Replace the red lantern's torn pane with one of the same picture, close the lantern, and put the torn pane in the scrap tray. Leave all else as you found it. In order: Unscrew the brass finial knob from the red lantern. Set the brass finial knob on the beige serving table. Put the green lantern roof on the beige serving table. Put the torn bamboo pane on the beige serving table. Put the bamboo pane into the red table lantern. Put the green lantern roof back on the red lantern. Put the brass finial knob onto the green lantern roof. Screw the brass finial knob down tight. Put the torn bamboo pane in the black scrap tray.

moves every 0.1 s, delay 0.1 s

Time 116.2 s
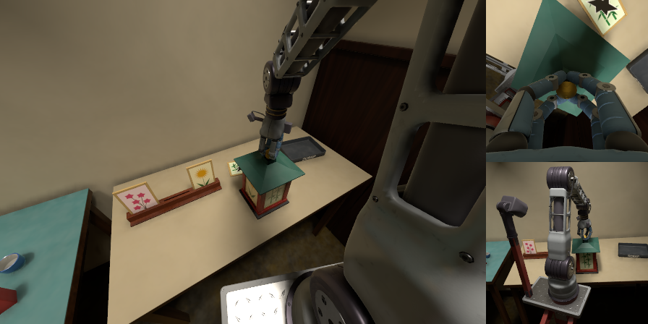C544 R526598361500600500562500578000t520493645i518506645m482506644r482495644e540476288 E491543

R499499500500552500500
R500500500500488500500
hold
hold
hold
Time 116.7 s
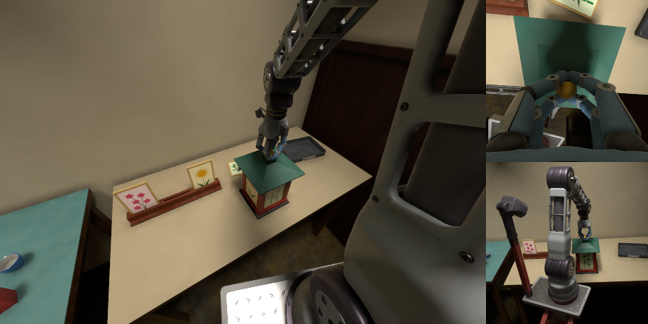C544 R526598361500600500575500566000t520495644i518507645m482504644r482494645e540476288 E491543

hold
Rt499514493i500475486m500479488r500523487
Rt499504497i500487493m500490494r500512493
Rt499490501i500505500m500509501r500493500
Rt499482502i500516501m500519502r500483502
Rt499481502i500517501m500521502r500482502
Rt498485501i500518501m500520502r500482502
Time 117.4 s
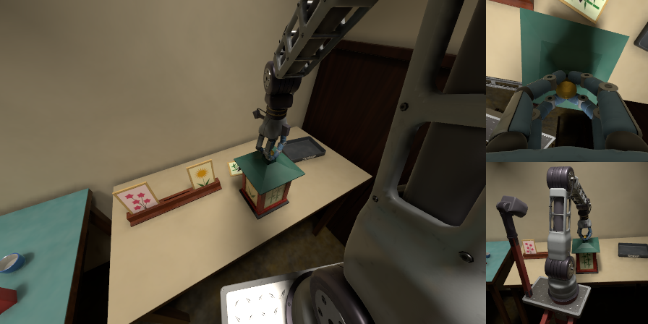C544 R526598361500600500574500567016t520483646i518515646m482514645r482485645e540476288 E491543

Rt499495501i500508501m500509501r500493501
Rt499500500i500501500m500501500r500499500
Rt500502500r500502500
Rm500497500
R500496500t500501500
R500485500
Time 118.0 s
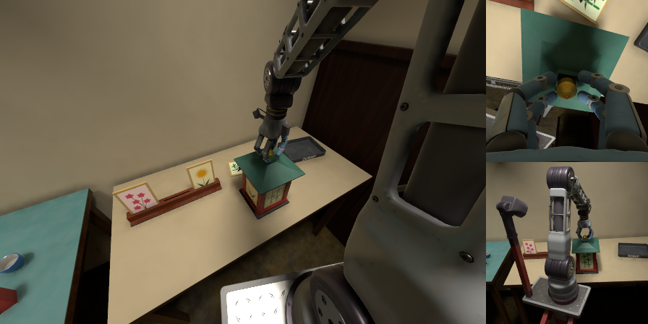C544 R526598361500600500574500567033t518475646i518525646m482525646r482475647e540476287 E491543

R499476503500499500500t500497500i500503500m500503500r500497500
R494478512500497500500t500493500i500506500m500507500r500493500
R488485526500494500500t500490500i500510500m500510500r500490500
R481492542500489500500t500489500i500511500m500512500r500489500
R476498553500484500500t500489500i500512500m500512500r500488500
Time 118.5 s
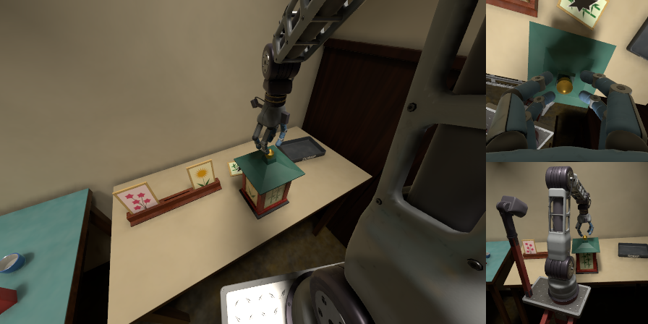C544 R523589366500600501571500570044t518470646i518530646m482529646r482470647e540476287 E491543

R474507558500479500500t500489500i500512500m500512500r500488500
R474516557500477500500t500488500i500512500m500512500r500488500
R476527553500475500500t500488500i500512500m500512500r500488500
R478537548501474500500t500488500i500512500m500512500r500488500
R482547540501473500500t500489500i500512500m500512500r500488500
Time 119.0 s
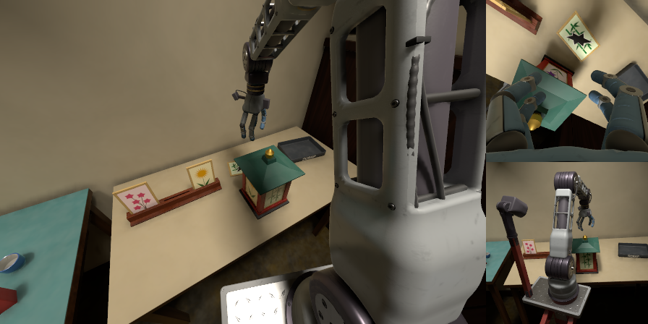C544 R510596395500600499538501593082t518450647i518549647m482549647r482451647e530492316 E491543

R485555533501474500500t500491500i500511500m500511500r500490500
R489560525501474500500t500494500i500507500m500507500
R491562519501476500500
R494564513501478500500
R496563509501481500500
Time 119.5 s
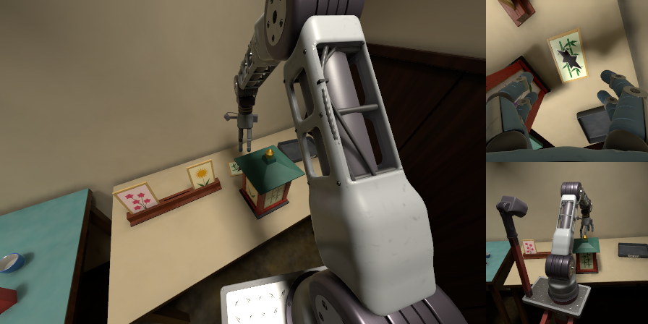C544 R503625409500600500494500600105t518439647i518561647m482561647r482440647e524511335 E491543

R499555504500485500500
R499542502500490501500
R500523501
R500508500501499500500
hold
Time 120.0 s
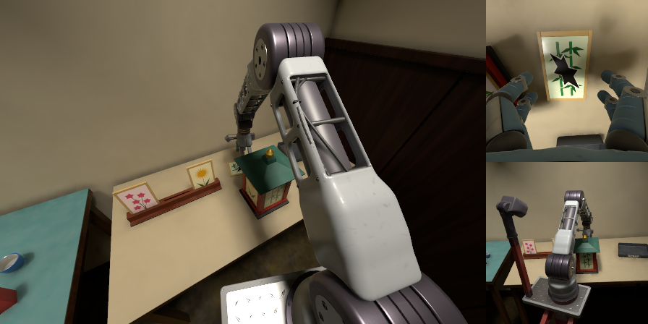C544 R502646411500600500475500597106t518439647i518561647m482561647r482440647e522521342 E491543

R500499500
hold
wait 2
R499513498
R499525496
R499531496499500500500
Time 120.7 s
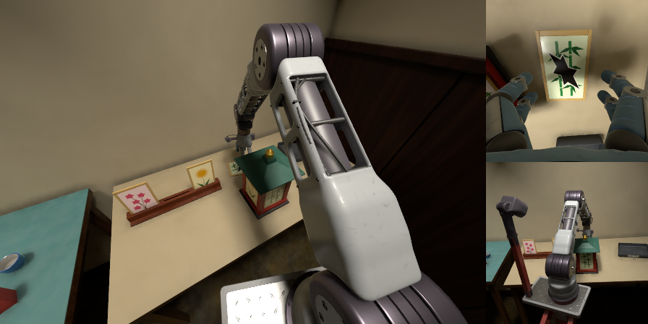C544 R502649411500600500475500597106t518439647i518561647m482561647r482440647e521524343 E491543

R500526498t500504500i500499500m500499500r500500499
R500523500t500508500i500495500m500495500r500504500
R500518500t500511500i500492500m500492500r500507500
R500511500t500510500i500489500m500489500r500510500
Ri500489500m500489500r500511500
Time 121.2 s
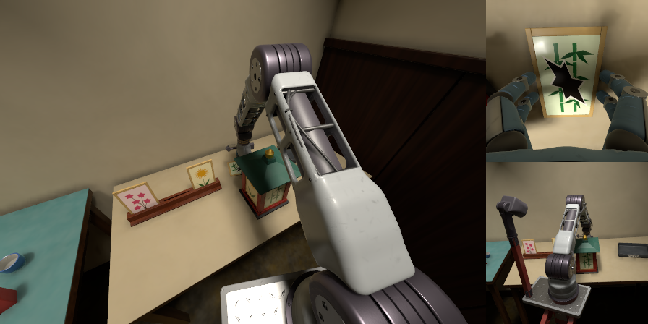C544 R502660410500600500475500597093t518447647i518556647m482556647r482443647e520530347 E491543

Rt500506500i500488500m500488500r500512500
Rt500496500i500498500m500498500r500502500
Rt500500501i500490501m500491501r500509501
Rt500506501i500482500m500482500r500518500
Rt500511500i500477499m500477499r500523499
Rr500524500
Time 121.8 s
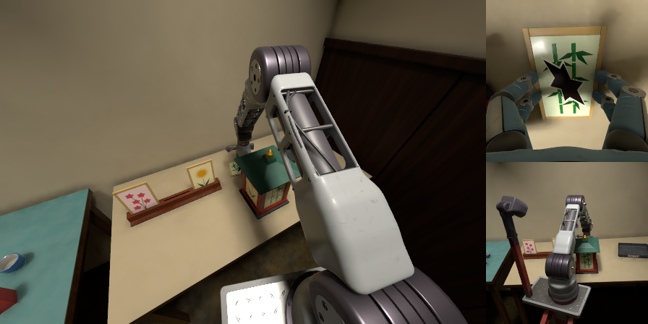C544 R502660410500600500475500597086t518449647i518551647m482551646r482447646e520530347 E491543

hold
R500501498
R500496498
R503488500
R507479503
R519478507
R536483513
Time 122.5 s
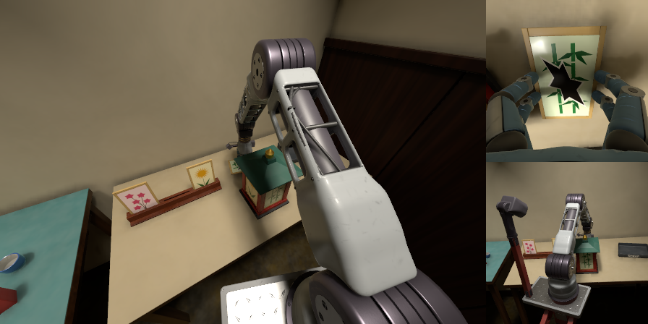C544 R504655411500600500475500597086t518448647i518550647m482550647r482446647e521527345 E491543

R551489519500499500500
R559492522
R562493523500498500500
R563493524
R564494524500498500500
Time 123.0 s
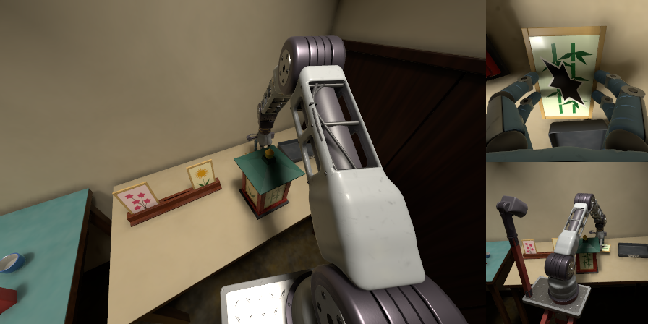C544 R534649422499600500473500596086t518448647i518550647m482550647r482446647e540527349 E491543

R563495523500498500500
R563495523500498499500
R563495523500498499500
R563496523
R563496523501498500500
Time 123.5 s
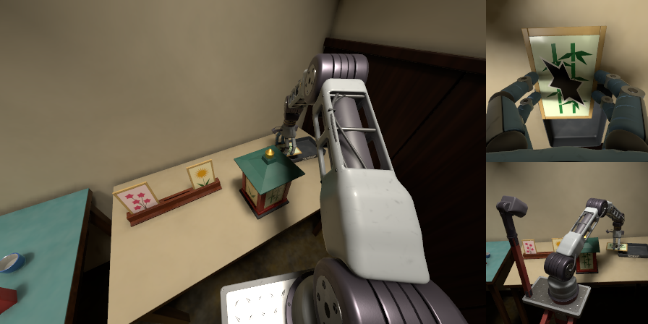C544 R566646434500600499470501595086t518448647i518550647m482550647r482446647e557537353 E491543

R560496523
R555496520
R541503515
R524513509500499499500
R509523504
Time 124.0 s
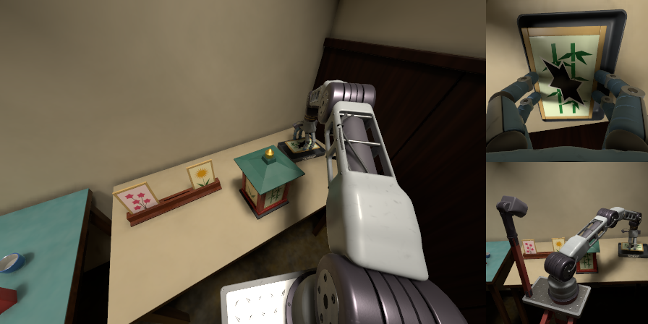C544 R589647443499600500468500595086t518448647i518550647m482550647r482446647e569553356 E491543

R503527502500500500500
R501527501
R500524500
R499516500t500509500i500481499m500481499r500522499
R499508500t500503501i500492501m500492501r500511501
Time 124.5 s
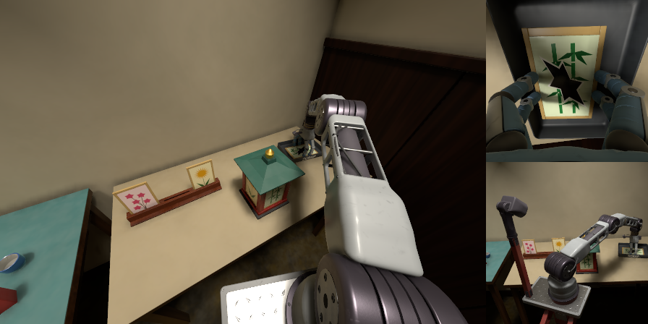C544 R590659443499600500468500595086t518448647i518550647m482550647r482446647e570562358 E491543

Rt500495500i500504501m500504501r500499501
Rt500493500i500509500m500509500r500495500
Rt500492499i500510499m500510499r500494499
Rt500493499i500511499m500511499r500493499
Rt500495499i500505499m500505499r500494499
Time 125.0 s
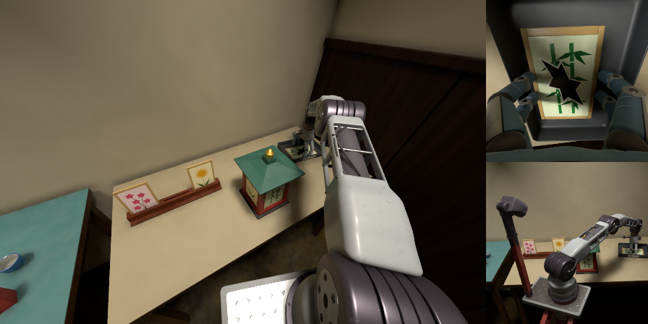C544 R590659444500600500468500595102t518441647i518559647m482559647r482442646e570562358 E491543

R500503500i500501500m500501500r500495500
Ri500498500m500498500
hold
Rt500501500
Rr500498500
Rt500502500
hold
R500496499t500502500r500499500
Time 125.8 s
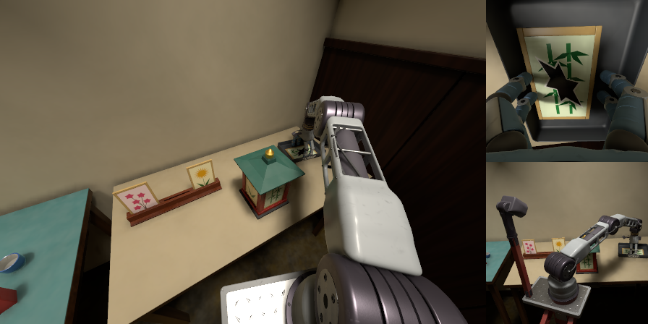C544 R590659444500600499468501595104t518439646i518559646m482559646r482440647e570563358 E491543

R500484499t500502501
R500470499
R500459500r500501500
R500456500
R500455500
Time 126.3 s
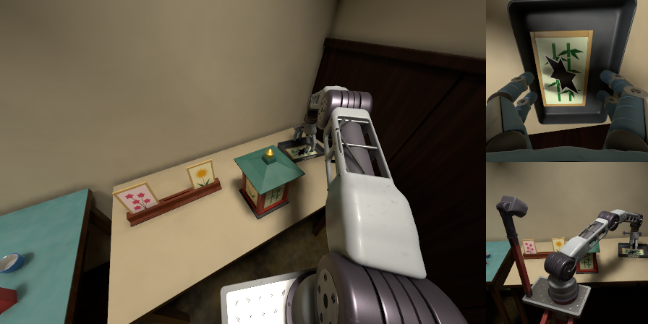C544 R590645443500600500468500595102t518441647i518559646m482559646r482440647e570552356 E491543

R500459500r500501500
R500465500
R500477500
R500489499
hold
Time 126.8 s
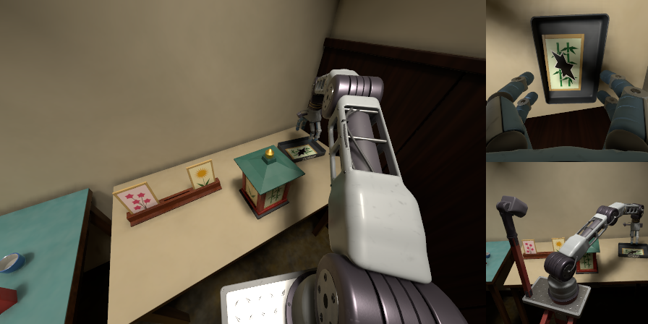C544 R590630443499600500468500595102t518441647i518559646m482559646r482441647e569545354 E491543

hold
hold
hold
hold
hold
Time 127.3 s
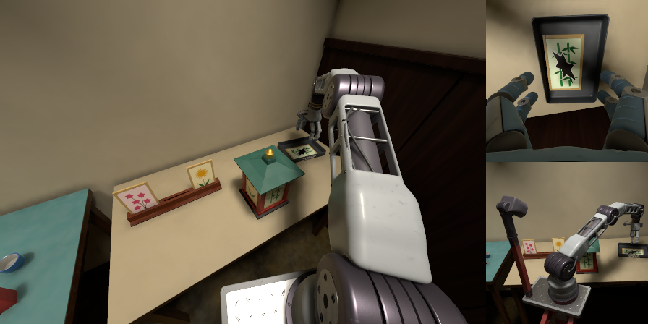C544 R590630443499600500468500595102t518441647i518559646m482559646r482441647e569545354 E491543

hold
hold
hold
hold
hold
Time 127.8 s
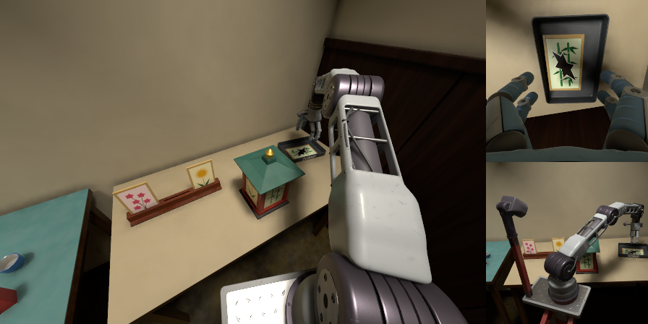C544 R590630443499600500468500595102t518441647i518559646m482559646r482441647e569545354 E491543

done
